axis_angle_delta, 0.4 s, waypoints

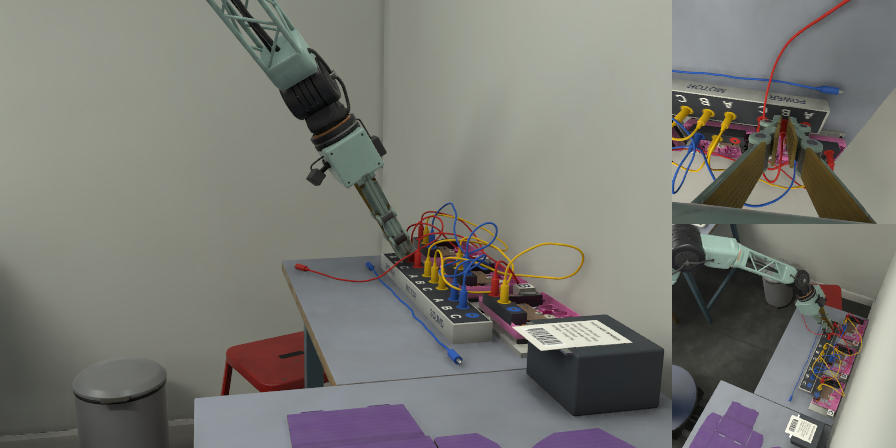R 915 574 62, 51 0 -86, 0 100 0, 10. Base. Camera 549 -660 385, 19 96 -21, 98 -19 0

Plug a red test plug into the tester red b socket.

position: 0.0 0.0 0.2; rotation: 0.26 0.96 -0.04 0.5; gripper: 2.1
base: 0.0 0.0 0.0
